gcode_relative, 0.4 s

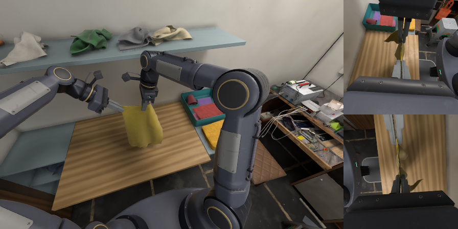R 497 -13 1158, 0 30 -95, 100 1 1, 3. L 495 85 1179, 1 -64 -76, -100 -1 0, 2. Base. Camera 50 -21 1570, 65 -19 -73, -28 -96 0

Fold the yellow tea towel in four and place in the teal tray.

T1 G91 G1 X-0.9 Y0.1 Z-0.7 A0.0 B0.0 C0.0 S0.0
T2 G91 G1 X0.0 Y0.0 Z0.0 A0.0 B0.0 C0.0 S2.1
